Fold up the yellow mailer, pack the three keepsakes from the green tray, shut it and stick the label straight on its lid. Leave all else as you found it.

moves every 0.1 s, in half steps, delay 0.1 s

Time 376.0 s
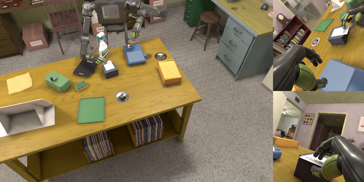C550 R418822608582554480539423449020t515529624i524563626m506565625r490540566l478539560e356825700 L486789652493598480535521591039t515480625i523426626m506426625r490460566l479461559e553771730

R498498501t500504500i500495500m500496500
R498496501i500494500m500495500
R498494501t500504500i500494500m500495500
R498494501t499504500i500494500m500495500
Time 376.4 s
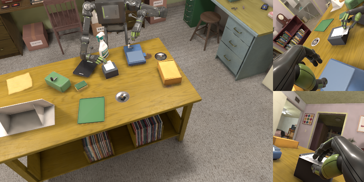C550 R418822608582554480539423449011t516533624i524557626m506559625r490540566l478539560e356825700 L485789652493598480535521591039t515480625i523426626m506426625r490460566l479461559e553771730

R498494501t499504500i500495500m499500500
Rt499504500m500501499
Rt500505500
Rt500503500
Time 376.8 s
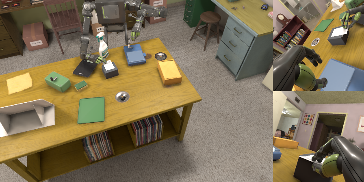C550 R418821608582554480539423449004t515536624i524551626m506558625r490540566l478539560e355825700 L485789652493598480535521591039t515480625i523426626m506426625r490460566l479461559e553771730

Rt501504499i499496499m500497500
R498496501t501507497i498493498m500495499r500500497l501500498
R498484501t501511496i498492497m499494498
R500472500r500500497l501501497
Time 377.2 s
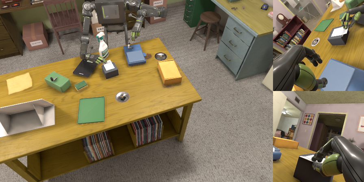C550 R418821608582554480539423449001t515538624i524550626m507557625r490540565l478539559e355825700 L485789652493598480535521591039t515480625i523426626m506426625r490460566l479461559e553771730

R499466498t501511496m500495498r500500497
R497464500m500495498r500500497l501500498
R497456500t501509497r500500497l500500498
R496448501r500500497l500500498
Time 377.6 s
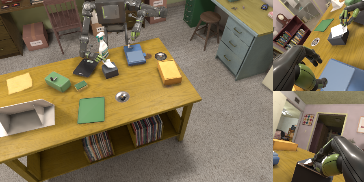C550 R418814608582554480539423449000t515540623i524547625m506554624r490540561l479540556e354822698 L485789652493598480535521591039t515480625i523426626m506426625r490460566l479461559e553771730

R490440504
R484442506t502509497r500501497l500501498
R479448510
R478456511
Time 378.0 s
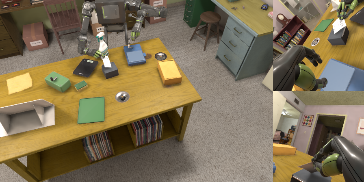C550 R416802608582554480539423449000t514540623i524547625m506554624r490541558l479541553e350819696 L485789652493598480535521591039t515480625i523426626m506426625r490460566l479461559e553771730

R484474509r499501499l500501498
hold
hold
Rr500501499
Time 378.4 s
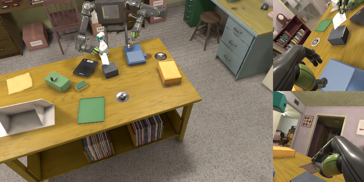C550 R413797609582554480539423449000t514540623i524547625m506554624r490542557l478542551e348819696 L485789652493598480535521591039t515480625i523426626m506426625r490460566l479461559e553771730

R494496502503500497500
R467488508511508491500
R438480514518518484500e455510534
R424476519521522482500
